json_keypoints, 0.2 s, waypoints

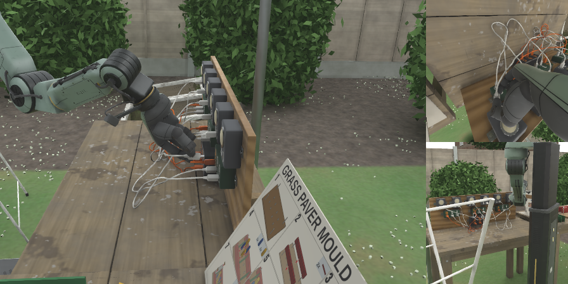R 416 -686 221, 45 -74 -50, 38 66 -65, 1, tips 22 41 129, 24 70 132, 8 54 75, -14 52 67. Base. Camera -85 -1376 613, 58 72 -38, 79 -62 3
{"arm": {"points": [362.2, -597.1, 280.9, 412.1, -693.2, 228.0, 420.2, -679.0, 214.3], "thumb": [21.6, 41.2, 129.1], "index": [24.4, 69.5, 131.8], "middle": [8.0, 53.7, 75.4], "ring": [-13.6, 52.0, 67.0]}, "base": [0.0, 0.0, 0.000]}

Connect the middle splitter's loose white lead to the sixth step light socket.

{"arm": {"points": [377.3, -613.4, 282.3, 427.4, -708.7, 228.4, 434.8, -695.2, 215.2], "thumb": [26.6, 67.3, 112.9], "index": [29.5, 44.4, 113.7], "middle": [8.0, 53.7, 75.5], "ring": [-13.6, 51.8, 66.3]}, "base": [-0.2, 0.0, 0.000]}
